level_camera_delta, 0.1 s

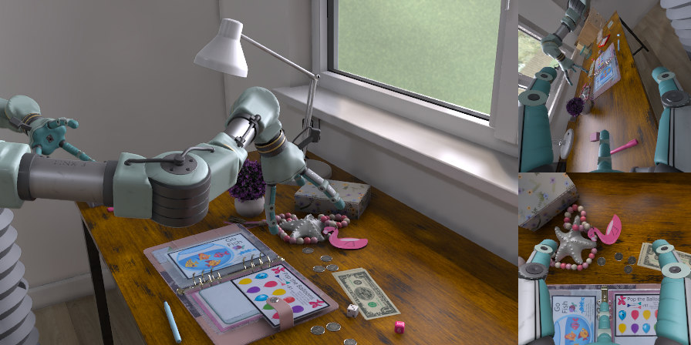R 69 511 1107, 39 90 21, 2 22 -98, 142, tips 0 -82 147, 71 41 147, -71 40 147. L -460 452 1296, 69 27 -67, -72 39 -58, 142, tips 0 82 147, 71 -41 147, -71 -41 147. Camera 630, -2 37 93, 100 5 0

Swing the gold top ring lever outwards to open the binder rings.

R492456496500500500500t500500500m500500500 L500500500
